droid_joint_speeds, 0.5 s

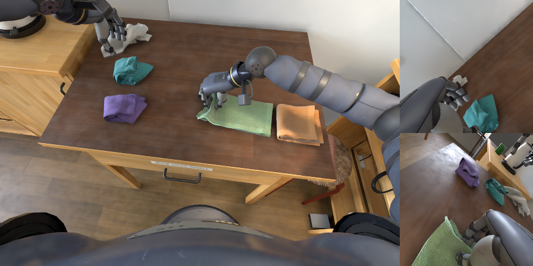R joints 59 36 -74 99 78 -54 -21, 500 -37 820, 1 3 -100, 25 97 3, 13, tips 15 28 125, 21 55 126, 4 57 125, -13 53 122, -28 59 109. L joints 112 55 -117 105 72 -47 45, 597 236 978, 5 -2 -100, -97 24 -6, 46, tips 15 -17 125, 21 -77 125, 4 -78 125, -13 -78 122, -27 -80 109. Torso joints 656. Base. Head 0 62. Camera 114 0 1348, 47 0 -88, 0 -100 0

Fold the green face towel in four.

[0.00, 0.03, 0.01, 0.02, 0.01, 0.00, -0.01, 1.00, 0.000, -0.002, -0.001, 0.001, 0.000, 0.001, 0.000, -0.013, 0.000, 0.000, -0.005, -0.001, 0.001, -0.016, 0.000, 0.00, 0.00, 0.00, 0.00, 0.00, 0.00, 0.00, 0.52, 0.000, 0.000, 0.000, 0.000, 0.000, 0.000, 0.000, 0.000, 0.000, 0.000, 0.000, 0.000, 0.000, 0.000, 0.000, 0.000, 0.000, 0.000, 0.000, 0.00, 0.00]
